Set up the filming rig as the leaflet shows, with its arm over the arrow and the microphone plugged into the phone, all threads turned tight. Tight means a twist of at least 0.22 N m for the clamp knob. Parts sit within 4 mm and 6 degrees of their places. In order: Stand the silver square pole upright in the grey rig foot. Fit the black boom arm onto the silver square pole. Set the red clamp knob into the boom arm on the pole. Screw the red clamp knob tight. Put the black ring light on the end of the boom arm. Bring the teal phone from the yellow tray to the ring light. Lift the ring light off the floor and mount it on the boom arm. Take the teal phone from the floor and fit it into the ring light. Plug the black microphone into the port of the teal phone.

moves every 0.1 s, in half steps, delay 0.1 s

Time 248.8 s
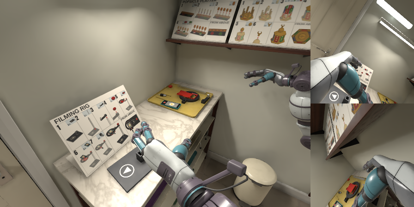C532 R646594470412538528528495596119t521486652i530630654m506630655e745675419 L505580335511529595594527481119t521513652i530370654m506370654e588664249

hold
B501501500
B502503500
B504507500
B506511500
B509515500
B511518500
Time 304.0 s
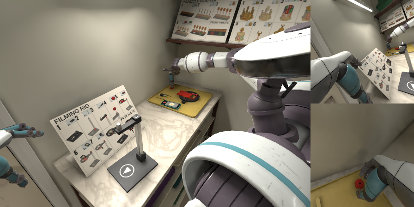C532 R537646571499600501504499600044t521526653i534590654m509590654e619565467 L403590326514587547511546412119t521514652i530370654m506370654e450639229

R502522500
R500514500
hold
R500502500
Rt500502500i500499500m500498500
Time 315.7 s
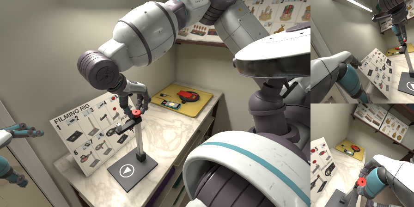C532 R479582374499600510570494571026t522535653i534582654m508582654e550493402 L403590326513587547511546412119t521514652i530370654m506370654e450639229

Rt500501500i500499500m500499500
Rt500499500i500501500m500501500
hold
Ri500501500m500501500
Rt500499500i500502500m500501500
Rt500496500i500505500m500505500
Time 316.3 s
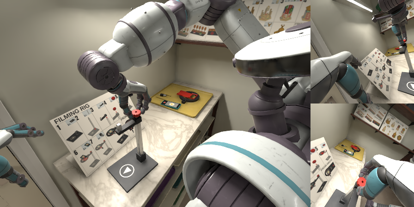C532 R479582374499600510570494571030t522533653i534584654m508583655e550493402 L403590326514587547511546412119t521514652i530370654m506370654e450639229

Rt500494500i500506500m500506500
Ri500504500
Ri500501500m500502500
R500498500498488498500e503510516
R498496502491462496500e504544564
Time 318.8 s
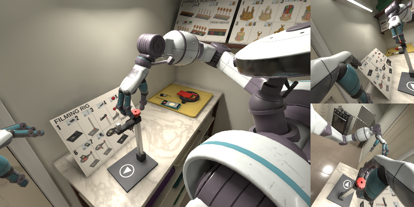C532 R479581376499600502440501420041t522527653i534589654m509588655e579559459 L403590326513587547511546412119t521514652i530370654m506370654e450639229

R498500498500396498500
R497500496502394498500e398518454
R497500496501404496500e412492454
R497498496501422496500m500499500
R498500498501450496500t500504500i500496500m500496500
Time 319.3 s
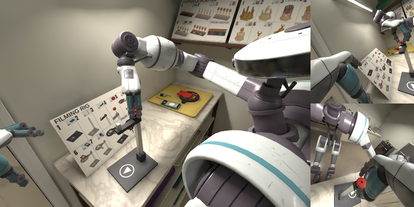C532 R478581376499600501525501403041t522527653i534589654m509588655e557565450 L403590326514587547511546412119t521514652i530370654m506370654e450639229

R500500500502478498500t500507500i500493500m500492500
R500498500t500510500i500490500
Rt500509500i500495500m500495500
Rt499500500i499500500m500499500
Rt500506498i499497499m499496498
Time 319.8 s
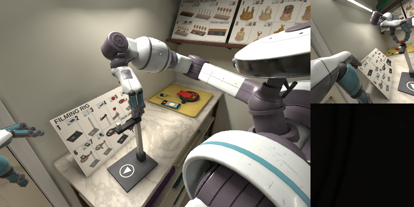C532 R478581376500600501540501408029t522533654i534583655m510582655e553565447 L403590326513587547511546412119t521514652i530370654m506370654e450639229

Rt501513496i499493498m499493497
Rt502517495i499491497m499492496
R502500500500520500500
R502500500500546500500t501516496i498490498m500491498e541490525
R502498502500572500500m500492498
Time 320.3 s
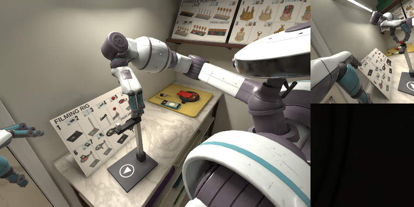C532 R478582375500600502531502405027t521534653i534582654m509580654e557565450 L403590326514587547511546412119t521514652i530370654m506370654e450639229

R502498502500592502500e590474544
R502500502498602502500
R504500501498604502500e607448537
R504500499498600502500
R502500498499592504500t504517496
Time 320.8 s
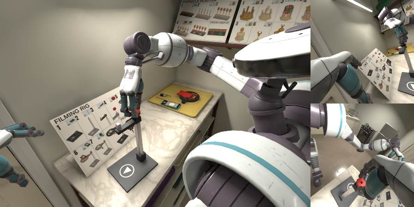C532 R479581376502600503449503414026t520534653i534581655m509580654e580552459 L403589327514587547511546412119t521514652i530370654m506370654e450639229

R500500498499586504500e561422499
R500500498498582502500
R502502498500580502500
R502502498500580502500e517412472
R500502498500582502500
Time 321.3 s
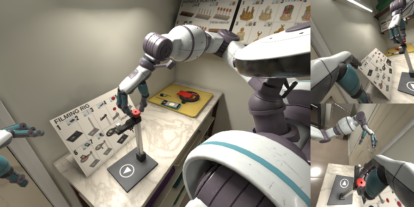C532 R479581375501600501403502474026t521534653i534581655m509580654e590531456 L403590326514587547511546412119t521514652i530370654m506370654e450639229

R500502498502582502500e475438466
R500502498502588502500e445472470
R498504498502596502500
R496504499504602499500
R497504496504606499500e413424417
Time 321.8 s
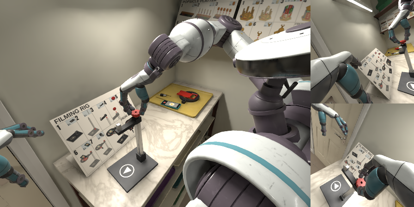C532 R479581375500600499415500552026t521534653i534581655m509579654e578517445 L403590327513587547511546412119t521514652i530370654m506370654e450639229

R497504496504606499500
R497504496504606497500e412446411
R498504498504606497500
R496504499504606497500e422472419
R496504499503606495500
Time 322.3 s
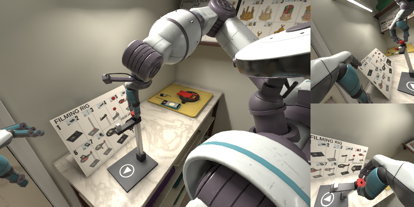C532 R479581375499600500494500600026t521534653i533581655m509580654e558505424 L403590326513587547511546412119t521514652i530370654m506370654e450639229

R496504499503604495500
R496504501504588497500e455496456
R498506500502570498500e475480456
R498504500500546498500e490472459
hold
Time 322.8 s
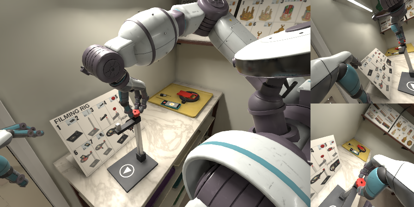C532 R478581375499600501566499575026t521534653i533581655m509580654e550501412 L403590326513587547511546412119t521514652i530370654m506370654e450639229

hold
hold
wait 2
Rt503516496i499492497m500494498
Rt501507499i500496499m500497499
Rt500499500i500500501m500499500
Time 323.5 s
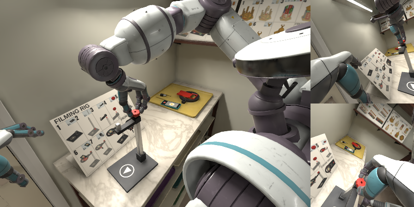C532 R478581375500600501569499572029t521532653i534582655m509580654e550501411 L403590326513587547511546412119t521514652i530370654m506370654e450639229

Ri500501500m500501500
Rt500499500
Ri499501500m500501500
Rt500498500i499502500m500502500
Rt500494500i499506500m500507500
Ri500507499m500508500
Rt501497500i500505500
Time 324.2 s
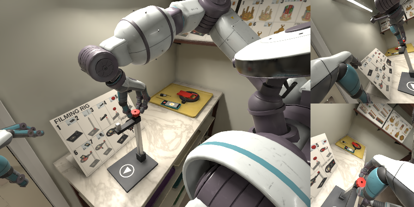C532 R478582375500600501569499572038t521528653i533587655m509586654e549501411 L403590326514587547511546412119t521514652i530370654m506370654e450639229

Ri501501500m500502500
R502500500500482500500m500499500e498520521
R502500500500454500500e505530538
R502502502500428500500i500499500e524508532
R502500502500408500500e542492531
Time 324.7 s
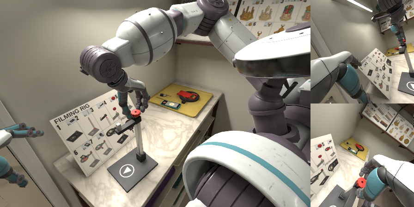C532 R478582375500600501552499586042t521527653i534589655m509589654e551504417 L403590326514587547511546412119t521514652i530370654m506370654e450639229

R504498497500402502500
R504498497498404502500e553524565
R502500502498406500500
R501500504498402500500
R501500504498396502500e579552585
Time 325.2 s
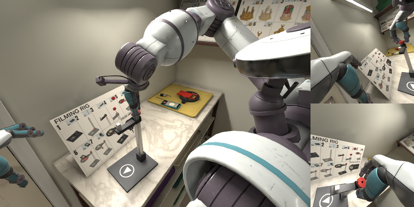C532 R479582375501600502468499595042t521527653i534589655m509588654e565510433 L403590326514587547511546412119t521514652i530370654m506370654e450639229

R502498502498394502500
R504498501496396503500e587572583
R502500502496400501500
R501500504496406501500
R499500504496410501500e551586553
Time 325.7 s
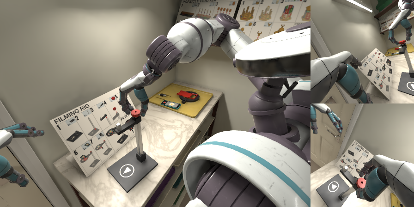C532 R479582375501600503405500530042t521527653i534589655m509588654e583528452 L403590326513587547511546412119t521514652i530370654m506370654e450639229

R499500504496414503500
R498498502496416501500
R500500502496416499500e501584526
R496500503496416499500
R496502503496416499500
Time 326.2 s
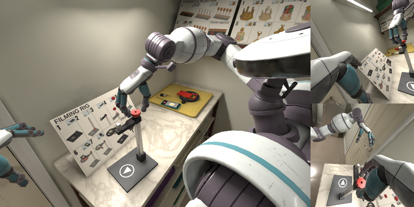C532 R479581376500600503411501454042t521527653i534589655m509588654e586549460 L403590326513587547511546412119t521514652i530370654m506370654e450639229

R496502501498414498500e447576498
R498500500498406498500
R498500498498400498500e416556475
R496500499499396496500
R496500499499396496500e400514454
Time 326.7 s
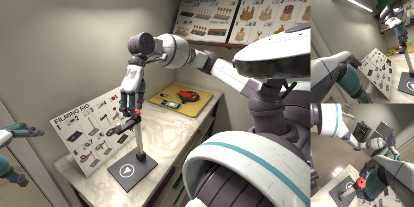C532 R479581376498600502476501403042t521527653i534589655m509588654e568566456 L403590326513587547511546412119t521514652i530370654m506370654e450639229

R497502496499406496500e414498455
R499500496502424498500t500501500i500498500m500499500
R500498498502454498500t500504500i500495500m500496500
R500500500502482498500t500508500i500492500m500492500
R500500500502496498500t500510500i500494500m500490500
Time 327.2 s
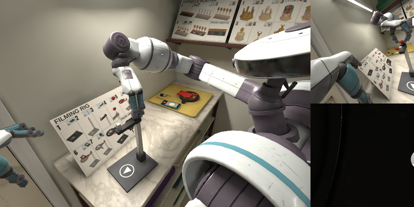C532 R478582375499600500539501408037t522529653i534586655m509586654e554567448 L403590326514587547511546412119t521514652i530370654m506370654e450639229

Rt500505500i500494500m500495500
Rt500501499i500497499m500500499
R500500500t500508498i499494498m500497498
R500500500t501515496i498492497m500494497
R500500500500502500500t502518496i498491498m500493498
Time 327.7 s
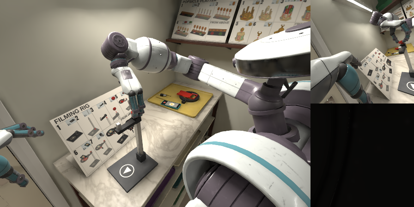C532 R478582376500600501540501408029t521532653i534581655m509581654e553566447 L403590326514587547511546412119t521514652i530370654m506370654e450639229

R500500500500522500500
R502500500500548500500t502517496i499490498m500493498e544492526
R502500502500574500500
R504500501500594500500e590474544
R502500502500604502500
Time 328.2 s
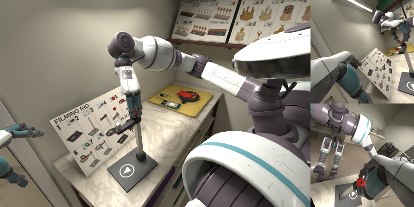C532 R478582375501600502501502400027t520534653i534581655m509580654e566563454 L403590326514587547511546412119t521514652i530370654m506370654e450639229

R502500502498604502500e607446537
R502500500499598504500
R502500500499590504500
R502502498499584504500
R502500498498582502500e547418491
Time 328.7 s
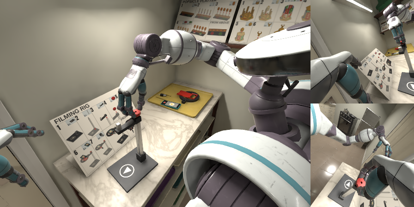C532 R479582376501600502423502436027t520533653i534581655m509580654e586546459 L403590326514587547511546412119t521514652i530370654m506370654e450639229

R502502498500582502500t504517495
R502502498500582502500
R500502498500580502500
R500502498502582502500
R500502498502588502500e456428451
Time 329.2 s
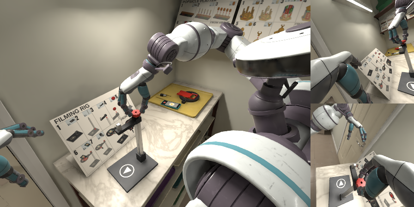C532 R479582375501600500400501505027t520533653i534581655m509580654e588525452 L403590326513587547511546412119t521514652i530370654m506370654e450639229

R497502496502594502500
R498504498504600499500e427422428
R498504498504604497500t505517496
R497504496504606497500e413430407
R497504496504606499500
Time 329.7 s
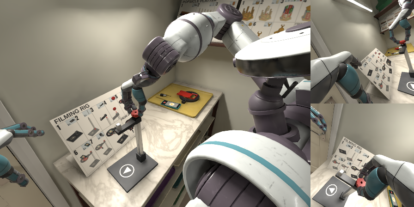C532 R479581375500600499440500580027t521533653i534581655m509580654e571507434 L403590326513587547511546412119t521514652i530370654m506370654e450639229

R498504498504606499500e418458412
R496504499504606497500
R496504501503606495500e429484428
R496506501503604495500
R496504499502592498500
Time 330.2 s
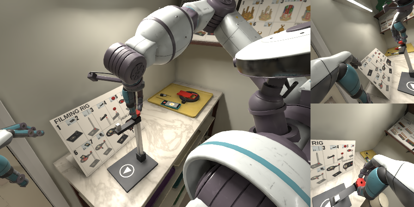C532 R479581375499600501532500595027t521533653i534581655m509580654e554501416 L403590326513587547511546412119t521514652i530370654m506370654e450639229

R496504499502574498500e469498467
R498504500502544498500
hold
hold
hold
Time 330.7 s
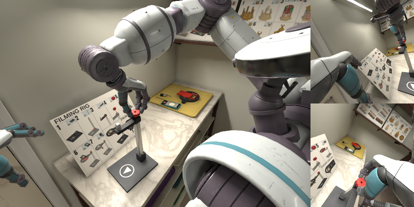C532 R478581375500600502569499572027t522534653i534581655m509580654e550500411 L403590326513587547511546412119t521514652i530370654m506370654e450639229

hold
Rt502510498i499494498m500496499
Rt500501500i500499500m500499500
Rt500499500i500501500m500501500
hold
Rt500499500i500501500m500501500
Ri500501500m500501500
Rt500495500i500504500m500505500
Rt500494500i499508499m500508500
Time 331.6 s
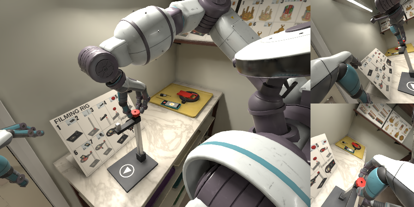C532 R478582375500600502569498572032t521531653i535584655m509583654e549501411 L403590326514587547511546412119t521514652i530370654m506370654e450639229

Rt500496500i499506499m500508500
Rt500499500i499502499m500503500
R500500500498488500500i500499500e501514516
R500500500498464500500e503532538
R502500502500436500500m500499500e517518537
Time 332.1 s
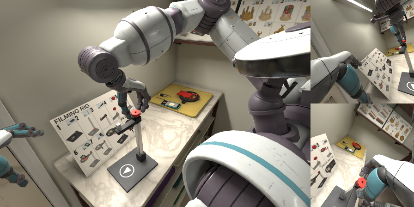C532 R478582375500600501564499577043t521527653i534589654m509590654e549504415 L403590326514587547511546412119t521514652i530370654m506370654e450639229

R502500502500414500500e539494531
R504498499500402500500
R504498497500402502500
R504500499498406502500e557534573
R502502502498402500500
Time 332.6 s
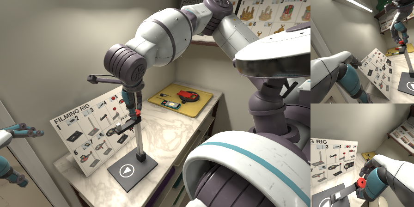C532 R478582374500600502490498599042t521527653i534589654m509589654e561507427 L403590326513587547511546412119t521514652i530370654m506370654e450639229

R501502504498398500500e577548583
R503498504498396502500
R504498501496396503500e587570585
R502498502496398503500
R500500502496402503500e570584568
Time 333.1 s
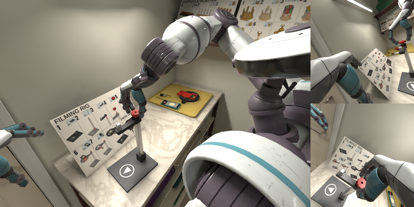C532 R479582375501600502414500551042t521527653i534589654m509589654e580522448 L403590326513587547511546412119t521514652i530370654m506370654e450639229

R499502504496408501500
R498500502496414501500
R498500502496416501500
R498500502496416501500e507582527
R498500502496416499500
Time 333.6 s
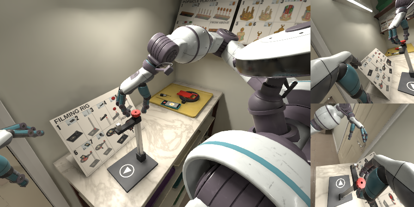C532 R479582375500600503404501473042t521527653i534589654m509589654e588543459 L403590326513587547511546412119t521514652i530370654m506370654e450639229

R498500502498416498500
R498500500498414498500
R496500501498408498500e435568490
R496500499498402498500
R496500499497398496500e402552466
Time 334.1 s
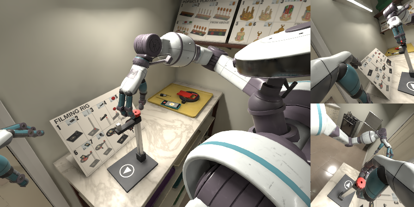C532 R479582376499600502453501412042t521527653i534589654m509589654e575563458 L403590326513587547511546412119t521514652i530370654m506370654e450639229

R498502498499394496500e402524457
R497502496502402498500e410500454
R497498496502418498500
R499500496501444496500t500503500i500497500m500497500e443498466
R500498498501474496500t500506500i500493500m500493500
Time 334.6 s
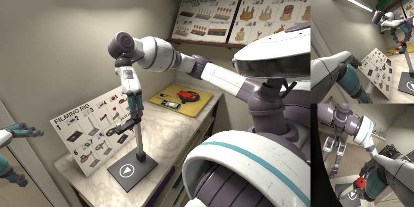C532 R478582376499600501534501406042t521527653i534589654m509589654e554567448 L403590326514587547511546412119t521514652i530370654m506370654e450639229

Rt500509500i500490500m500490500
Rt500503500i500497500m499500500
Rt501504499i499499499m500500499
Rt501510497i499497498m500498498
Rt502516496i499493498m500493498
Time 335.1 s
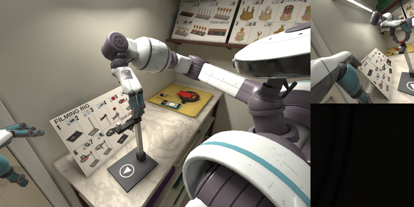C532 R478582376500600501540501408030t521533653i534584654m509583654e553566448 L403590326513587547511546412119t521514652i530370654m506370654e450639229

Rt501514497i499492498
R500500500500514500500t501514497i499490498m500493498
R502500500500540500500
R502500502500566500500t502514497i499490498m500493498e568490538
R502500502500588502500t503515496
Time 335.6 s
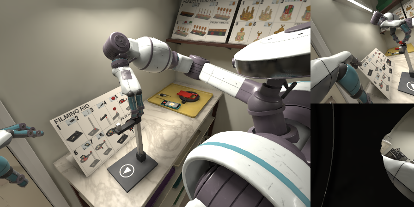C532 R478582375501600502522502402027t520535652i534582654m509581653e560565451 L403590326514587547511546412119t521514652i530370654m506370654e450639229

R502500502500600502500e602466546
R504502501498606502500
R502500500498602502500
R502500498499592504500e582430515
R502502498499586504500
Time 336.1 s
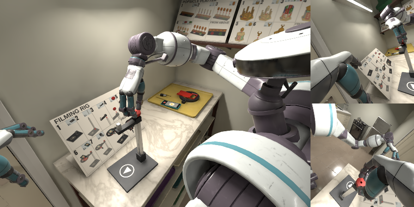C532 R479582376502600502437503422026t520535653i534582654m509580654e583551459 L403590326513587547511546412119t521514652i530370654m506370654e450639229

R502502498498582502500
R502502498498580502500
R500502498500582502500e520412476
R500502498502582502500
R499504496502582502500t504515496m499494498e481428465
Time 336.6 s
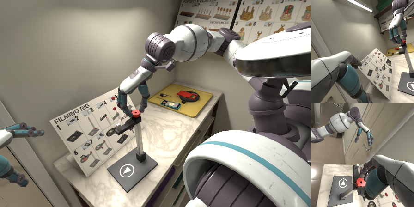C532 R479582376501600501401501486026t520535653i534582654m509580654e590529455 L403590327514587547511546412119t521514652i530370654m506370654e450639229

R500504498502586502500
R498504498502590502500
R497504496502598500500
R497504496504602499500e417424418
R497504496504604499500e413428409
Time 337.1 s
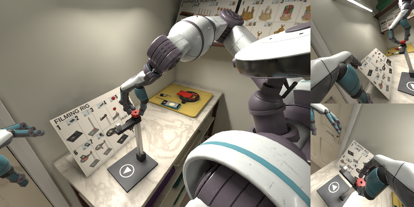C532 R479582375500600499423500563026t520535652i534582654m508580653e576512440 L403590327513587547511546412119t521514652i530370654m506370654e450639229

R495504497504606499500
R496506499504606497500e414456411
R496506499504606497500t505516496
R496506499504606497500
R496506499504606497500e435492435
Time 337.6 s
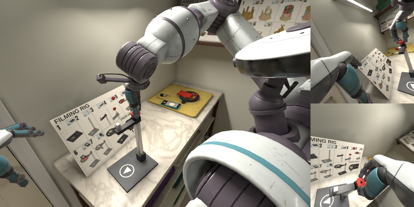C532 R479581375499600500507500600026t520535652i534582654m508580653e557502420 L403590326513587547511546412119t521514652i530370654m506370654e450639229

R496506501501596496500
R496506501501580496500e462498460
R498504500502552498500
R498504500502524498500
hold
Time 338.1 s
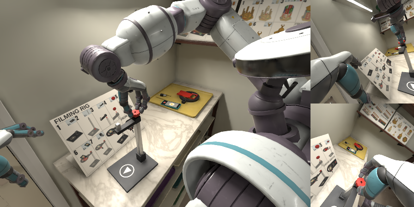C532 R478581375499600502569499573026t521535652i534582654m508580653e550501411 L403590326513587547511546412119t521514652i530370654m506370654e450639229

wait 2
Rt503511498i499493498m500496499
Rt501503500i500498500m500499500
Rt500499500i500501500m500501500
hold
Rt500499500i500501500m500501500
Ri500501500m500501500
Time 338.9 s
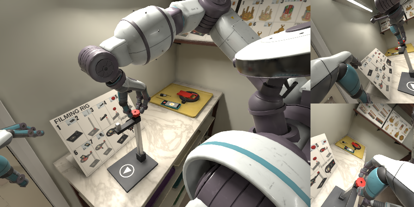C532 R478582375500600502569499572030t521533653i534584655m508581653e549501411 L403590326513587547511546412119t521514652i530370654m506370654e450639229

Rt500497500i500503500m500504500
Rt501495500i499505500m500507500
Ri499504500m501508501
Rm501504501
R500500500500494500500
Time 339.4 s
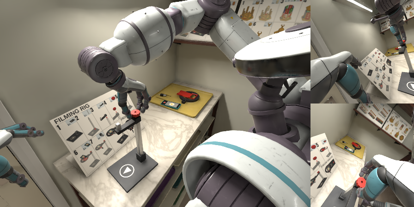C532 R478582375500600502569499572041t521528653i534589655m509589654e549501411 L403590326514587547511546412119t521514652i530370654m506370654e450639229

R502500500500470500500e502526530
R502500500498444500500i500499500
R502502502498420500500e533502534
R502500502500404500500
R504498497500402502500
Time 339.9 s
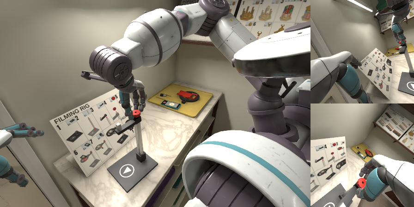C532 R478582375501600501521499598041t522527653i534588655m509589654e555504420 L403590327514587547511546412119t521514652i530370654m506370654e450639229

R504498497498406502500e554530569
R502500502498404502500
R501502504498398500500
R503500504498396500500e583554584
R502498502498396502500
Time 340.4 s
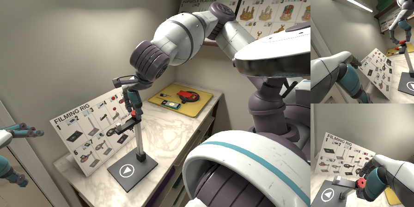C532 R478582375502600502436500577041t522527653i534588655m509589654e571514439 L403590326514587547511546412119t521514652i530370654m506370654e450639229

R502498502496398503500e584574580
R502500502496400503500
R501500504496406503500
R501502504496412501500e546586550
R498500502496416501500
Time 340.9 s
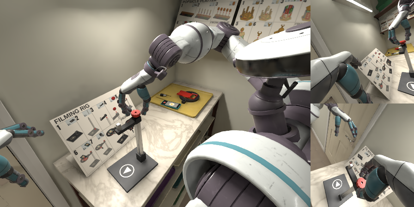C532 R479582375500600503400500500041t522527653i534588655m509589654e587534456 L403590327513587547511546412119t521514652i530370654m506370654e450639229

R498498500496416501500
R498500502496416499500
R499502504498416498500e474580511
R496502503498414498500
R496500501498410498500e442574495
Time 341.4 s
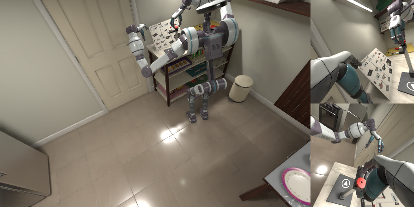C550 R543694691501600503406501467041t522527653i534588655m509589654e673667724 L453702678532587537473546415119t521514652i530370654m506370654e455751570

R497502500497404500500
R497502500496398498500e405554511
R497502500498394497500e393532505
R496500501499400496500e396508498
R496500498500414497500e405498494
